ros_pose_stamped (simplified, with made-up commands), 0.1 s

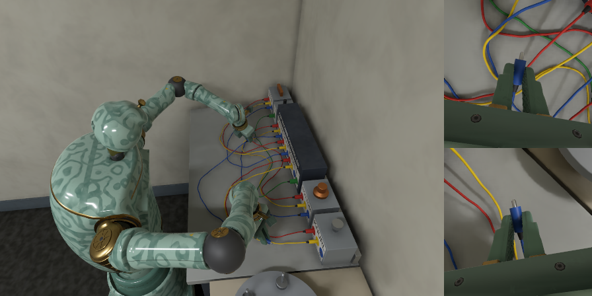R 526 -179 82, 29 -26 -92, -66 -75 1, 12. L 598 341 82, 34 20 -92, 48 -87 -1, 12. Base. Camera 354 -653 989, 8 73 -68, 98 -17 -7
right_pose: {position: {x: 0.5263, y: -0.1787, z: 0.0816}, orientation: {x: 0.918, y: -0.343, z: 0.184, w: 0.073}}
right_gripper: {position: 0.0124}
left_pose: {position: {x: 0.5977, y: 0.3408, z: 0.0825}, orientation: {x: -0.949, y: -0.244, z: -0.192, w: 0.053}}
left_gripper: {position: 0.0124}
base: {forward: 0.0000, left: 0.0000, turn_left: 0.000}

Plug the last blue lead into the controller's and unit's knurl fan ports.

right_pose: {position: {x: 0.5603, y: -0.1975, z: 0.0840}, orientation: {x: 0.945, y: -0.259, z: 0.192, w: 0.052}}
right_gripper: {position: 0.0003}
left_pose: {position: {x: 0.6208, y: 0.2788, z: 0.0838}, orientation: {x: -0.969, y: -0.149, z: -0.197, w: 0.030}}
left_gripper: {position: 0.0004}
base: {forward: -0.0001, left: 0.0000, turn_left: 0.000}
